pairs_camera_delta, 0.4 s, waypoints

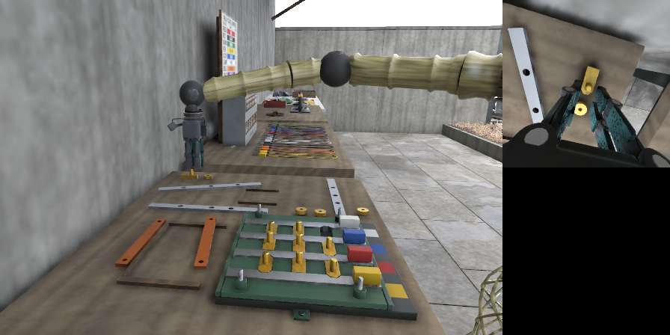R -193 -18 1267, -1 97 26, 15 -26 96, 25. Base. Camera 373, 1 -97 -26

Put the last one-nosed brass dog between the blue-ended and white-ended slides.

position x=+0 y=+14 z=+4 | base forward=+0 left=+0 turn_left=+0.0
